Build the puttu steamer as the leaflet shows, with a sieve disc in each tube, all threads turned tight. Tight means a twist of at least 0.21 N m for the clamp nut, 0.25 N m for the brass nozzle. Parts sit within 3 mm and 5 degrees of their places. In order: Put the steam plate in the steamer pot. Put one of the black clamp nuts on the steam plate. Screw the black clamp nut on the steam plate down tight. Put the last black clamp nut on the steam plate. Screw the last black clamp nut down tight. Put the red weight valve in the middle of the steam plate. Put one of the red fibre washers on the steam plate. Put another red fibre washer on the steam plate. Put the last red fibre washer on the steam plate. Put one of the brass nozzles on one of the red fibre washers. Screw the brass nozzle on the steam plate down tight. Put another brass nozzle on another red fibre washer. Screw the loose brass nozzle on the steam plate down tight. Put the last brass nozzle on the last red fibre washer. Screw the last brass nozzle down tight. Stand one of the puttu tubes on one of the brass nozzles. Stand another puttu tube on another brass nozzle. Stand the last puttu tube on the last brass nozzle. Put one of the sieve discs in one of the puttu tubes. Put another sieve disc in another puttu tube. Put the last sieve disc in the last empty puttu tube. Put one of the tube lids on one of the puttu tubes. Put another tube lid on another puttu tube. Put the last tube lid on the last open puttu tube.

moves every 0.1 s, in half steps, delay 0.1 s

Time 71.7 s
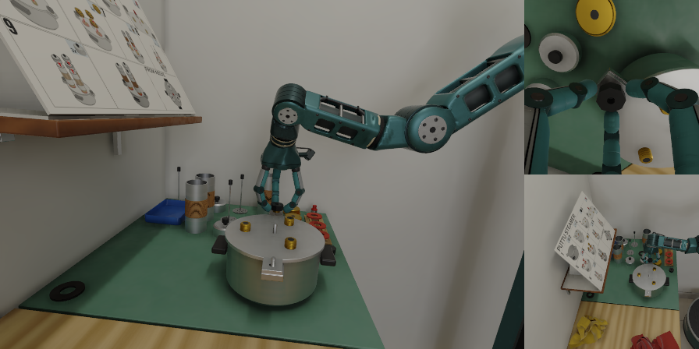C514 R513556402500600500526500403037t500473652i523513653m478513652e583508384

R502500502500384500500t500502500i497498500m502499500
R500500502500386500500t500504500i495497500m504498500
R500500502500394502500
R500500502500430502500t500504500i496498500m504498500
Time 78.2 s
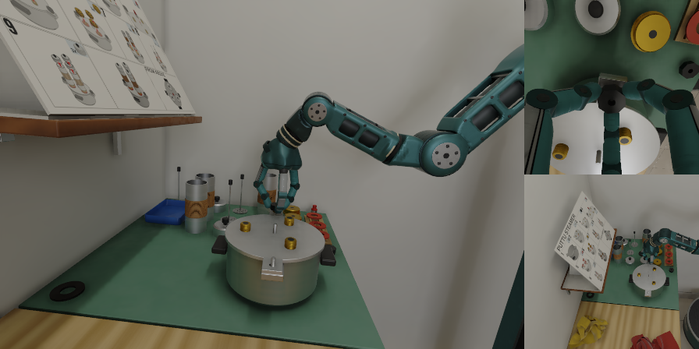C514 R513556402500600500583500445026t500479651i519511652m482510651e591515387

R500500498500616500500t500509496i487493493m512493494
R500500498500616500500t500510496i486492493m513492494
R500498498502616500500t500511495i485491492m514492493
R498498498502616498500
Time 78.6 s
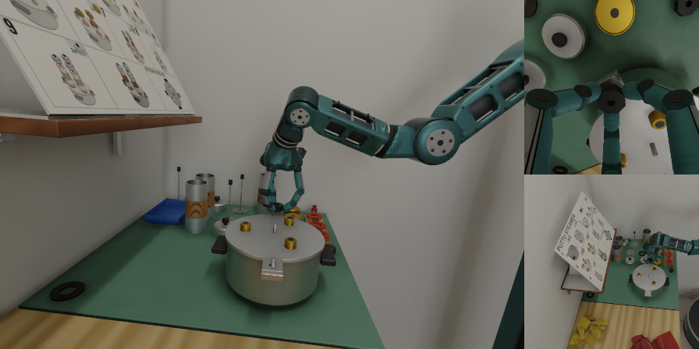C514 R513556402499600500517500402025t500479651i519511652m482510651e580506384

R500498500500610498500
R500498500500572500500
hold
R500498500500506498500t500508497i488493494m511493495
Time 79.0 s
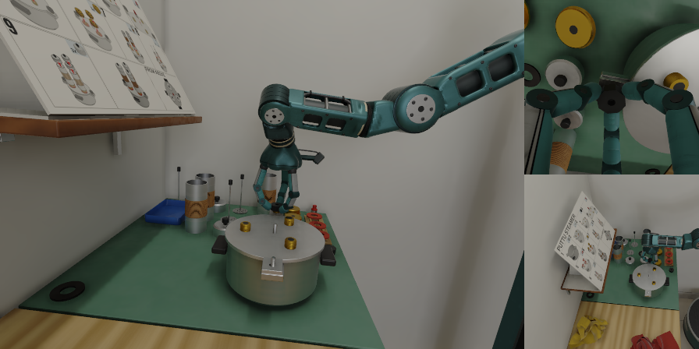C514 R513556402500600501457500410025t500479651i519511652m483510651e572494385

Rt500506498i491494496m508495496
Rm509494496
Rt500505498i493495497m507496497
Rt500502499i497498499m502498499
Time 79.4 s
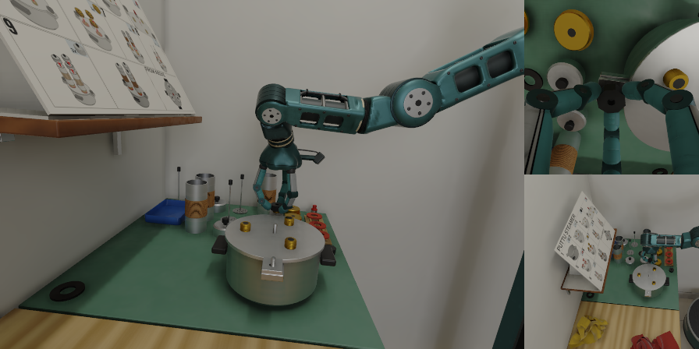C514 R513556402500600500456500410028t500478652i520511652m482511652e571493385

Rt500500499i500500499m499500500
Rt500499500i501501500m499501500
R500500498500490500500t500498500i501501500m499501500
R500500498500452500500t500498500i502501500m498501500
R500500498500412500500t500497500i503501500m497502500
R502500500500392500500t500497500
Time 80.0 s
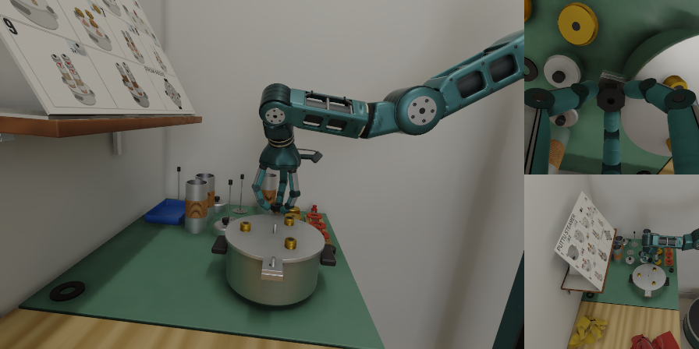C514 R513556402500600500486500401033t500475652i522513652m480512652e576500384

R502500502500386500500
R502500502500384500500t500499500m498501500
R502500502500384502500t500502500i498499500m502499500
R502502502500386502500t500504500i496498500m503498500
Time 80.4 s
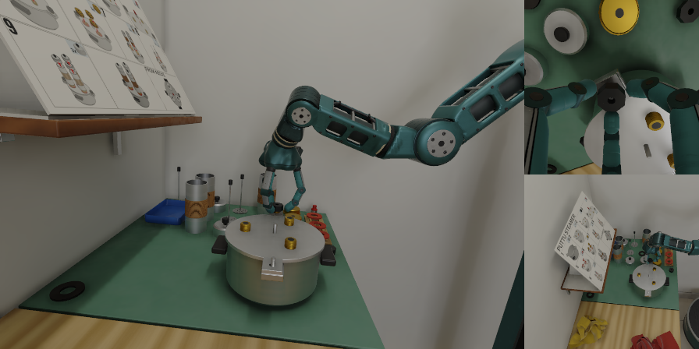C514 R513556402500600500562500422037t500473652i523513652m478513652e588513386

R500502502500394500500
R500500502500430500500t500504500i496498500m503498500
R500500502498470500500t500504501i499500500m503498501
Rt500499500i499499499m499500500
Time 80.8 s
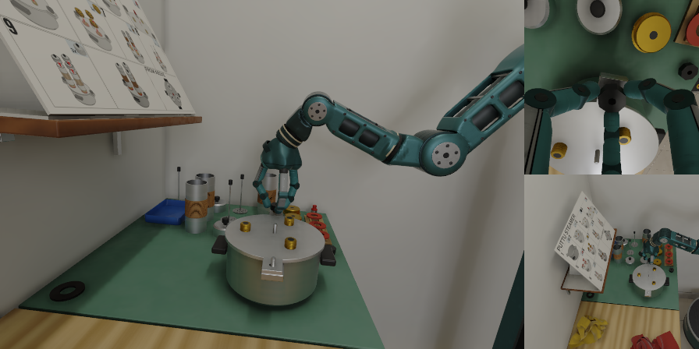C514 R513556402500600501593500462029t500477652i521512653m481511652e592516389

R500502500500508500500t500502499i494496498m504497498
R500502500500548500500t500506497i489494495m509495495
R500500498500588500500t500508497i488493495m511494495
R498498498500610500500t500508497i489493495m511494495
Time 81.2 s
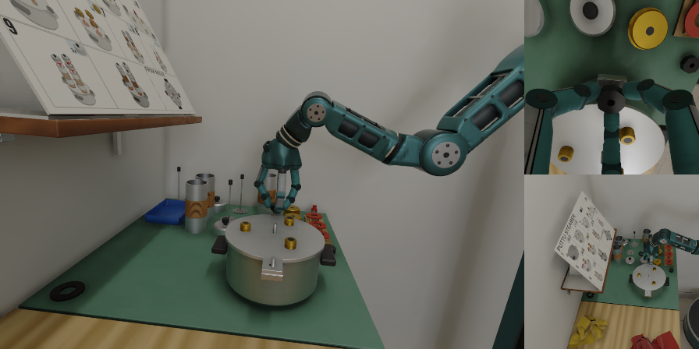C514 R513556402500600499578500437026t500478652i519511652m482510652e591515387

R498498498502616500500t500509496i487493494m512493494
R498498498502618500500t500510496i486492493m514492493
R498498498502618500500t500511495i485491492
R498498498502616500500
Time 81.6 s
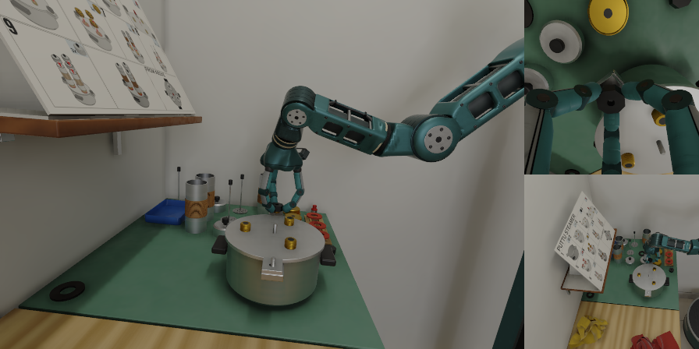C514 R513556402500600500507500400025t500479652i518511652m482510651e580505384

R498498500502608500500t500508497i489493495m511494495
R500496500500572500500t500503499i496498499m504498499
R500496500500532498500t500499500i501500500m499500500
R500498500t500499500i501501500m499501500
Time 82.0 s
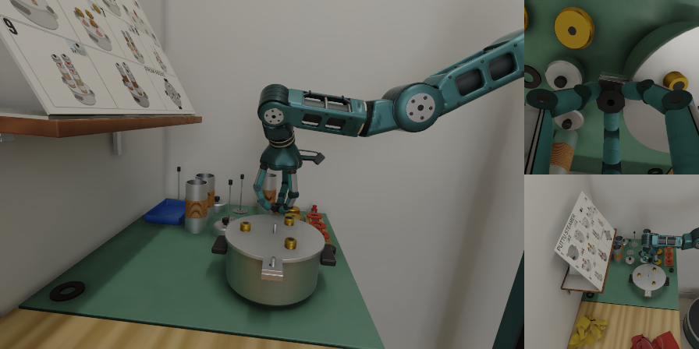C514 R513556402500600500457500410027t500478652i519511652m482511652e572494385

R500498500500492500500t500498500i502501500m499501500
R500500500500454500500t500498500i502501500m498501500
R500500500500412500500t500496500i503502500m497502500
R502500500500390500500
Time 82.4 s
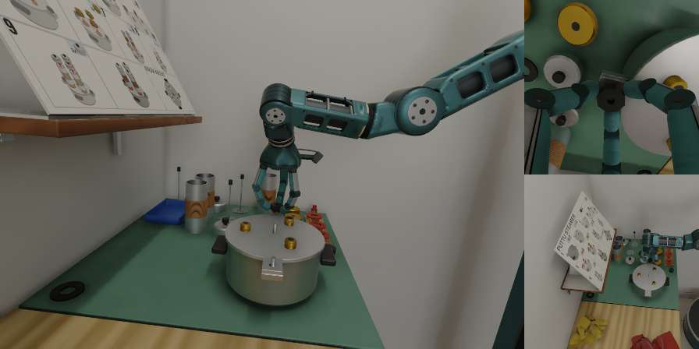C514 R513556402500600500485500401033t500474652i522512652m480512652e576501384

R502500500500386500500t500499500
R502500502500384500500m498501500
R502502502500384502500t500502500i497499500m502499500
R502502502500386502500t500504500i496498500m504498500
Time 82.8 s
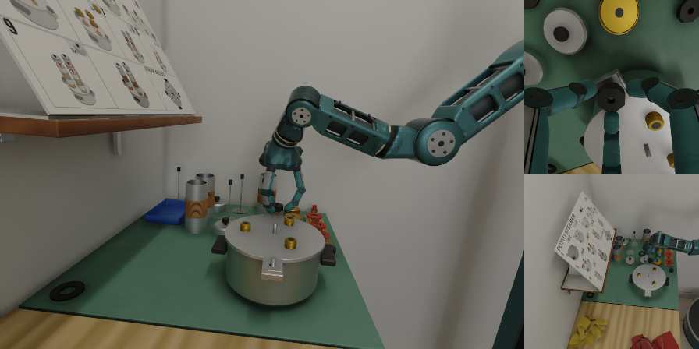C514 R513556402500600500562500422036t500474652i523513652m477513652e588513386

R500500502500394502500t500504500i496498500
R498498502500430502500t500504500i496497500m504498500
R500500502500470500500t500499500i499499499m500500501
R500502500t500504499i493496497m505497498
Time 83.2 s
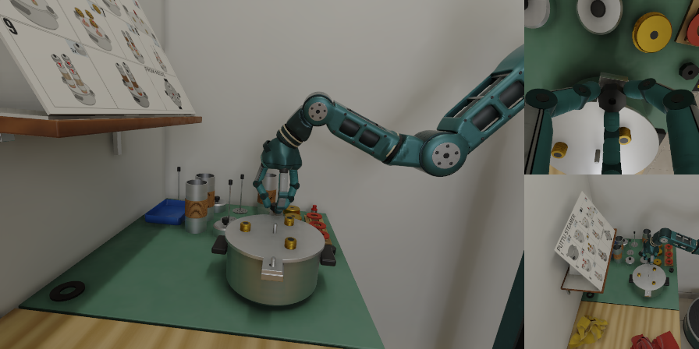C514 R513556402500600500593501463029t500477652i520512653m481511653e593516389

R500502500500508500500t500507497i489494494m510494495
R500500500500548500500t500506498i491495496m508495496
R500500498500588500500t500506497i489494495m509495495
R500500498500610500500t500507497i489494495m510494495
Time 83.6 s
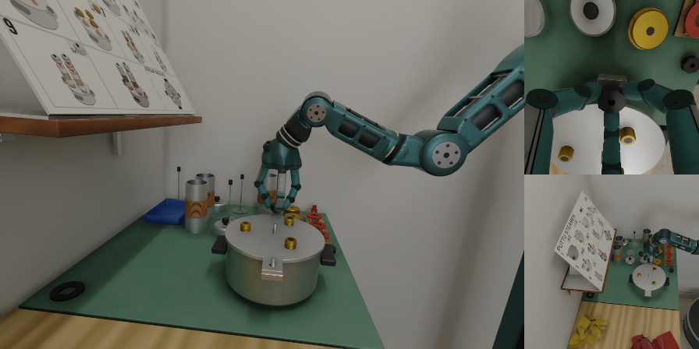C514 R513556402500600500577500437026t500478652i519511652m482510652e591515387

R500500498500616500500t500508496i487493494m511494494
R500498498500616500500t500509496i486492493m513493493
R500498498502616498500t500510495i484491492m514492492
R498498498502616498500m514492493
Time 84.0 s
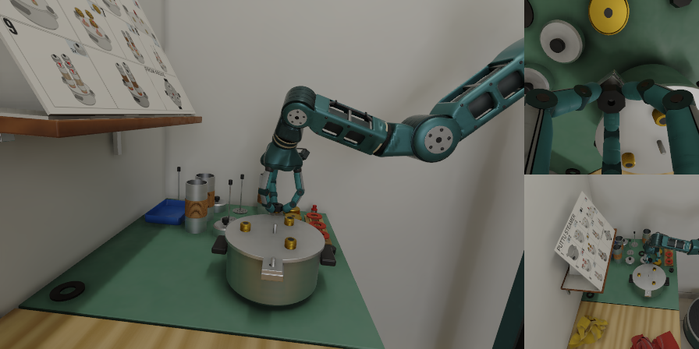C514 R513556402499600500507500400025t500479651i519511652m482510651e580505384

R500498500502610498500t500510496
R500496500500572500500
R500496500500530500500
Rt500508497i487493494m511494495
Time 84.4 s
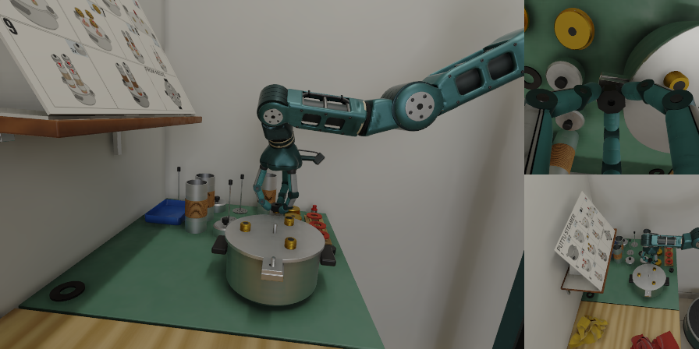C514 R513556402500600500456500410025t500479651i519511652m482510651e572494385

Rt500506498i490494496m509495496
hold
R500498500
R500498498t500507497i489494495
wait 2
Rt500503499i495497498m505497498
Rt500500501i500500501m501500500
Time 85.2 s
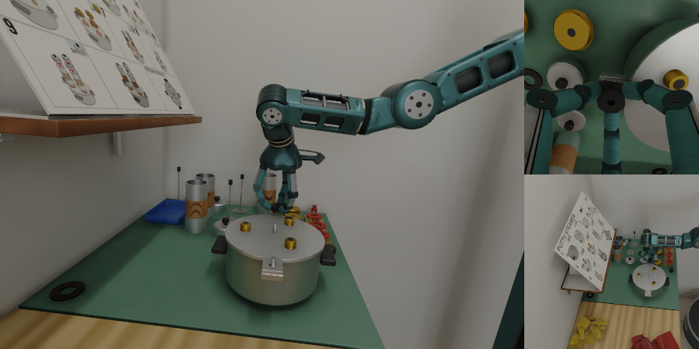C514 R513556402500600500456500410026t500478652i519511652m482510652e571494385

Rt500499500i501501500m499500500
R500498498500492500500t500499500i501501500m498501500
R500500498500454500500t500498499i502501499
R500502500500412500500t500498499i502501499m497502499
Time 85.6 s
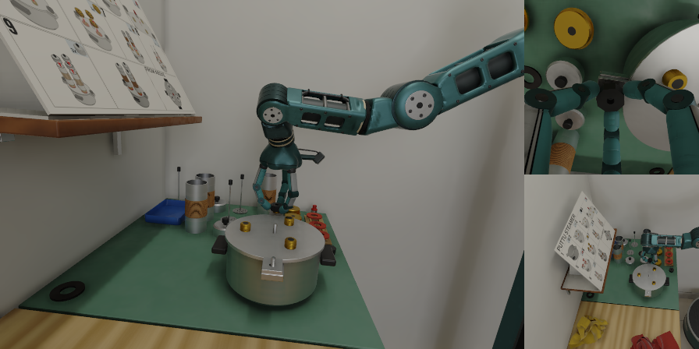C514 R513556402500600500461500408030t500476653i520512653m481511652e572494385

R502502500500390500500t500498499i503502500m497502500
R502500502500384500500
R502500502500384500500m497501500
R503500504500384500500t500501501i498499501m501499501
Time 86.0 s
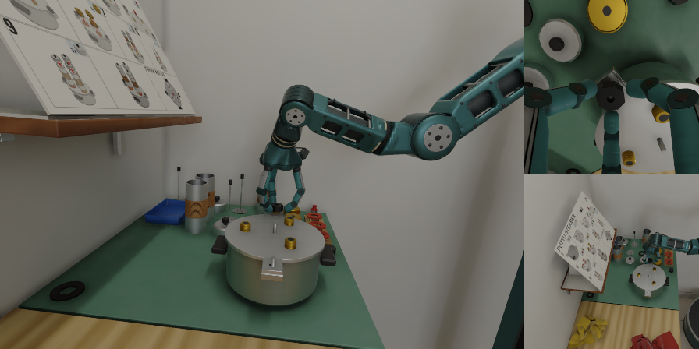C514 R513556402500600500545499411037t500473652i523513652m478513652e585511385

R502500502500384500500t500503501i496498500m503498501
R500500502500392502500
R500500500500430502500t500505500i495497500m505497500
R500502502500472502500t500501499i498499499m501499499
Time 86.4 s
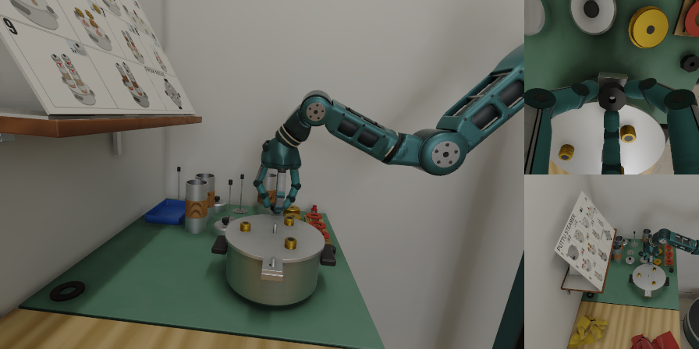C514 R513556402500600500592500461030t500476653i521512653m480511653e593516389

Rt500503498i494496497m505497497
R500502500500508500500t500507497i489494494m509495495
R500500498500546498500t500505498i492495496m507496497
R500500498500588498500t500505498i491495496m508496497
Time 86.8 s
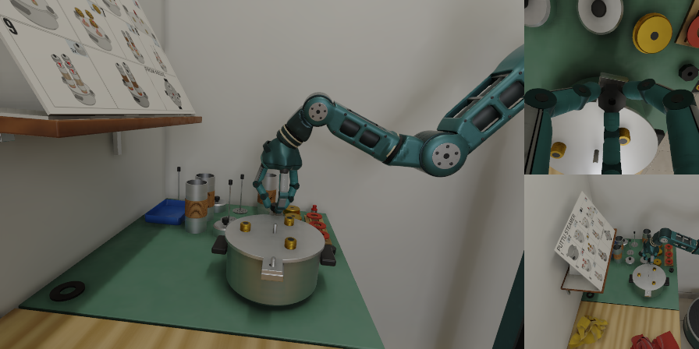C514 R513556402500600500588500452027t500478651i519511652m482510651e592516388

R500500498500612500500t500506498i490494496m509495496
R500500498500618500500t500508497i488493494m511494495
R500500498502618500500t500509497i487492494m512493494
R500498498502618500500t500510496i485491493m513492493
